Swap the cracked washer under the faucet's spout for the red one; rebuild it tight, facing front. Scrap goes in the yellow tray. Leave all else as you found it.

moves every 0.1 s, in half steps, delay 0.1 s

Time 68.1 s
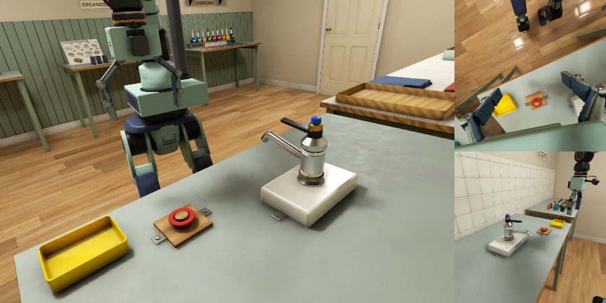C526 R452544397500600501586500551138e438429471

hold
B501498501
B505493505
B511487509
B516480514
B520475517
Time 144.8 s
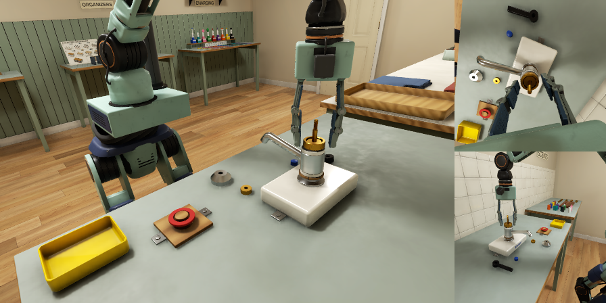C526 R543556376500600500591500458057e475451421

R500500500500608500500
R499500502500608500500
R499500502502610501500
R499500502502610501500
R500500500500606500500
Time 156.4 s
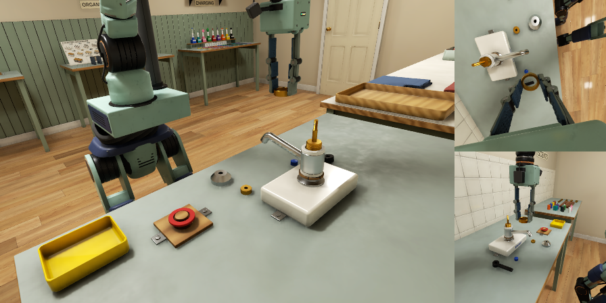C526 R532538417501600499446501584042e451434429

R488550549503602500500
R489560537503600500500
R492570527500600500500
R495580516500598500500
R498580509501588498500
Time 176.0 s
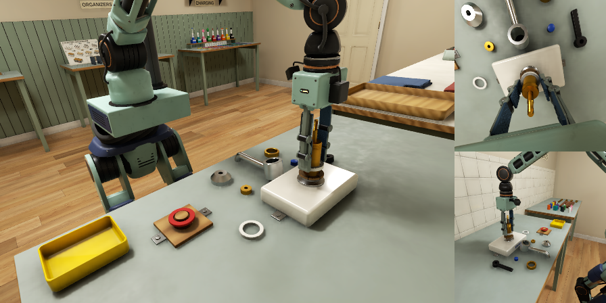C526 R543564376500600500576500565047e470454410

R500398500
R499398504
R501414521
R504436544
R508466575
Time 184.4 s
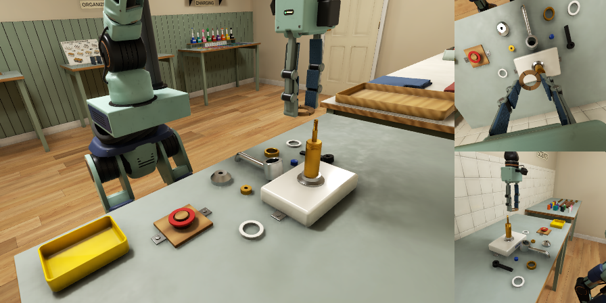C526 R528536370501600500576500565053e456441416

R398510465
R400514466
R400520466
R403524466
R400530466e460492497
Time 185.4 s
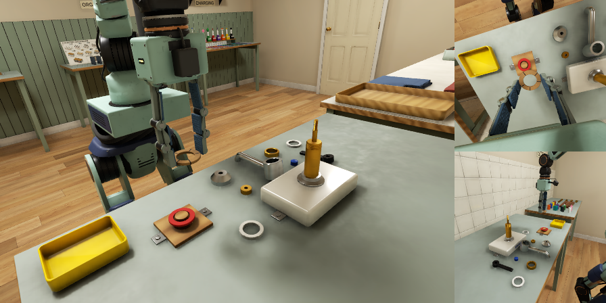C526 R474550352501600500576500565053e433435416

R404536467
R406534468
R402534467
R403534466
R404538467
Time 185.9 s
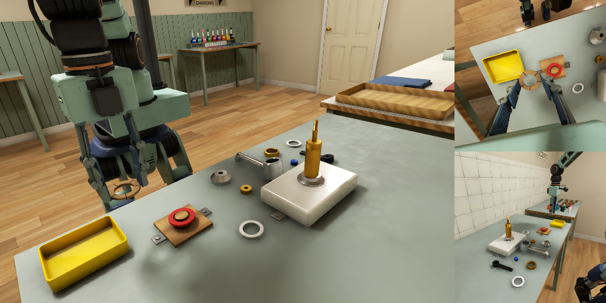C526 R447560343501600500576499565053e425437410

R412546470
R424554474
R454552485
R479546494
R496526499
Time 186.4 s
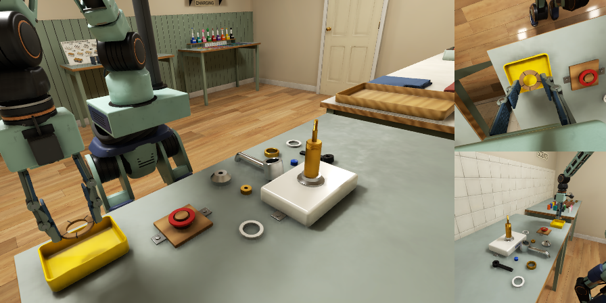C526 R430574337501600500576499565053e419444401

hold
R502500501
hold
R500504500
R501518498
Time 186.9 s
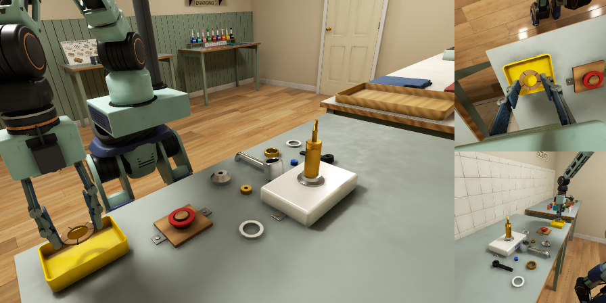C526 R430575337500600500576500565053e419444400

R501534498
R501542498
R502540501
R500534500
R500526500
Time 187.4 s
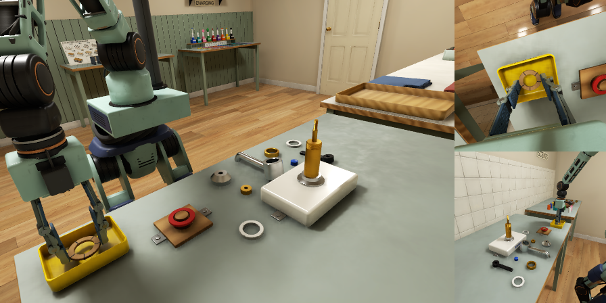C526 R431585337500600500576500565053e419449394

R500514500
hold
R500504500
hold
R500504500500500500510
R500504500500500500509
hold
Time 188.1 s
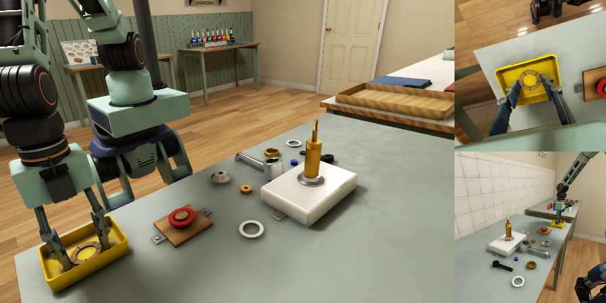C526 R431587337500600500576500565056e420450393

hold
hold
hold
R500476500
R502446501
R508420503
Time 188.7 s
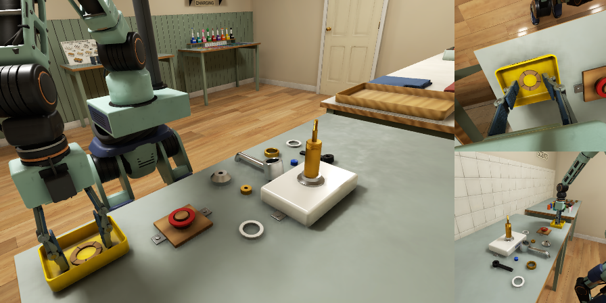C526 R431583337500600500576500565062e420447397

R520414510500500500506
R548436519
R578466532e525478529
R594488539
R595498540
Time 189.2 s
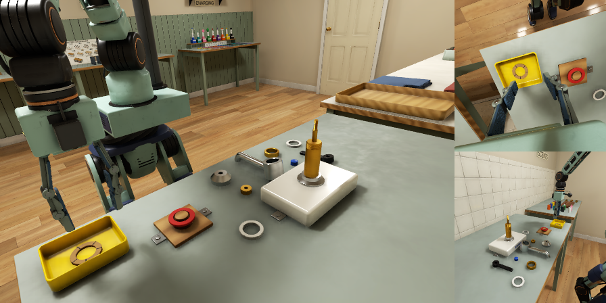C526 R444567342500600500576500565068e425439407

R598500543
R597500542
R588502537
R572508530
R544518519
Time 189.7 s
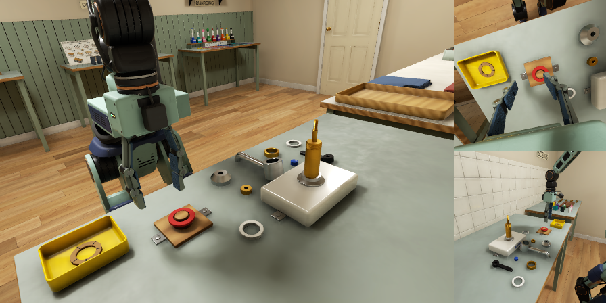C526 R469567353500600500576501565068e436439410

R518528506
R503520500
R500508500
hold
hold
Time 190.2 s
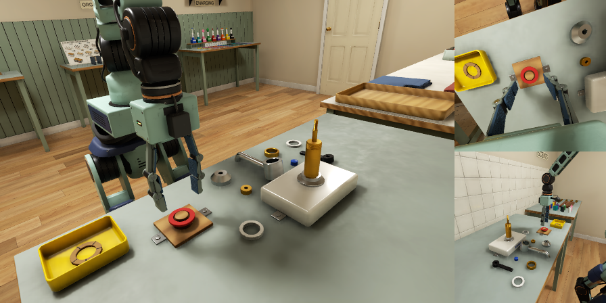C526 R473572355500600500576500565068e438440408

R498516499
R496534499
R496540499
R498538499
R500530500
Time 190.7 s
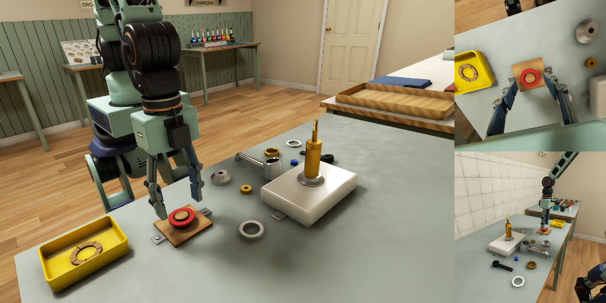C526 R472578355500600500576500565068e439444403

R500524500
R500514500
hold
hold
R500498500500500500480
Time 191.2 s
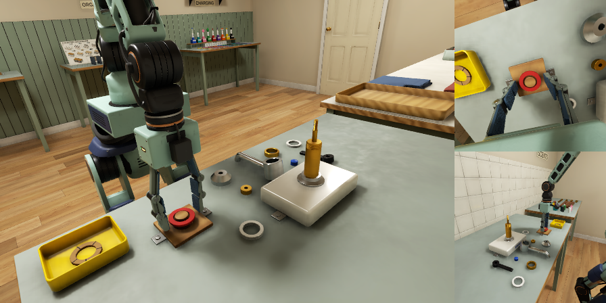C526 R472583355500600500576500565068e440445401

hold
hold
hold
hold
hold
R500476500500500500494
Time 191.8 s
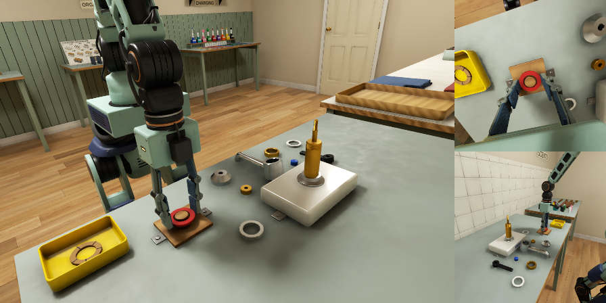C526 R472583355500600500576500565053e440445402

R500448500
R500422500
R502404501
R506398502
R512400504
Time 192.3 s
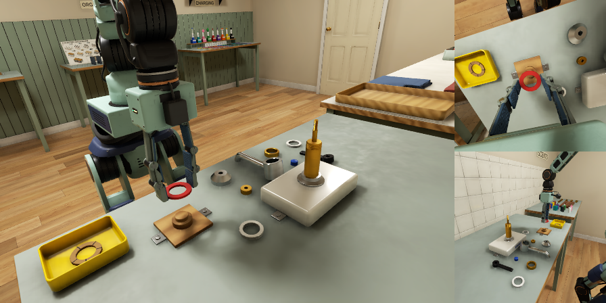C526 R473561355500600499576500565053e435436414

R527404508
R543410516
R563424520
R577440521
R587460524
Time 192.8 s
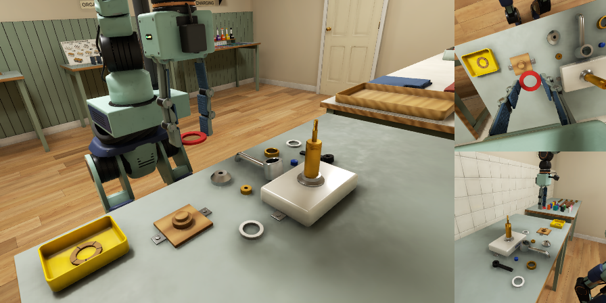C526 R486538359500600500576500565053e437432423

R595474527
R598488530
R598498530e536518480
R600500531
R599500528
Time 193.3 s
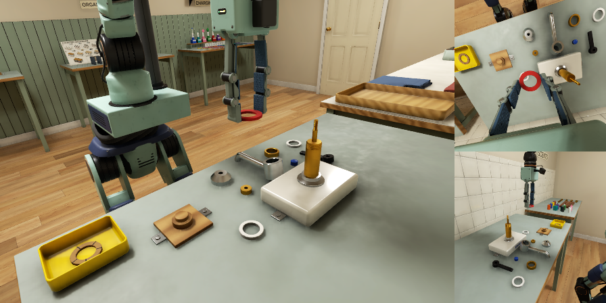C526 R513534367499600500576501565053e447437419

R596500529
R598502530
R594508529
R585518525
R556546515
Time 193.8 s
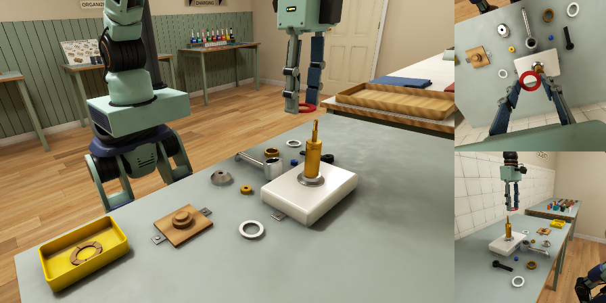C526 R539536375499600500576501565053e464446415

R525570507
R509568502
R502550501
R500526500
hold
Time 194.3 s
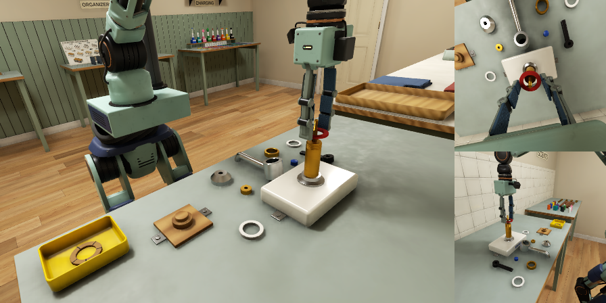C526 R543551376500600500576500565053e468450412

hold
hold
hold
R500510500
R500520500
R500528500
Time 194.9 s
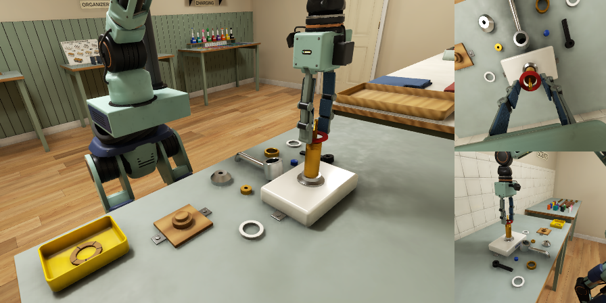C526 R543553376500600500576500565053e469451412

R500532500
R500546500
R500562500
R500564500
R500556500
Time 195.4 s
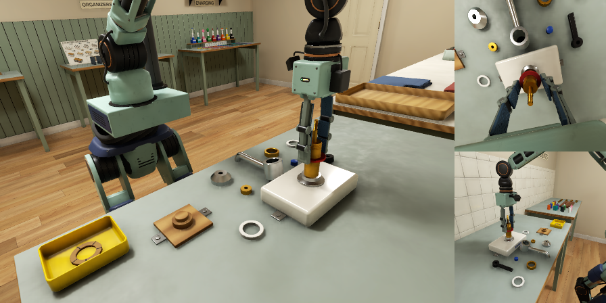C526 R543567376500600500576500565053e472456409

R500544500
R500532500
R500516500
hold
hold
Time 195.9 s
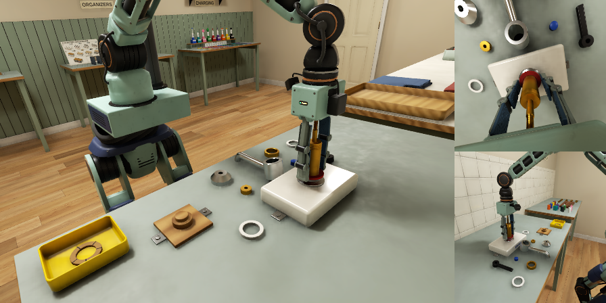C526 R543574376500600500576500565053e474458408

R498500499500500500515
hold
R500500500
hold
hold
hold
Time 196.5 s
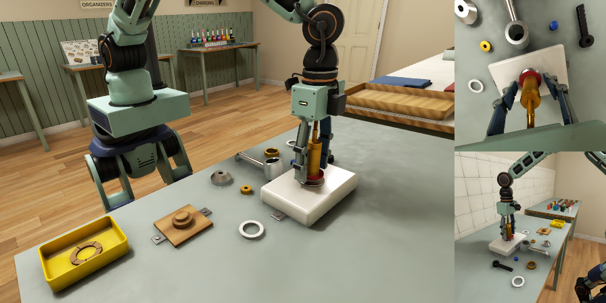C526 R543574376500600500576500565068e474458408

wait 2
R500472500
R500442500
R500416500e474472511
R500402500
R500394500
